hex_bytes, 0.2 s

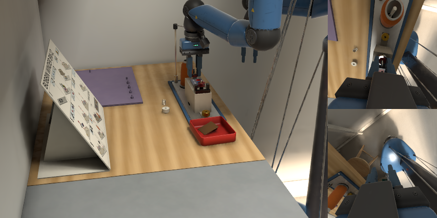R 318 568 1736, 0 100 0, 98 0 -19, 33. L 93 556 1557, 0 100 1, 99 0 16, 21. Base. Camera 1480, -1 41 91, 100 3 0

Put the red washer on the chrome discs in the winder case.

800800800800800800A6B7FF8007EA800800800AB5800800800
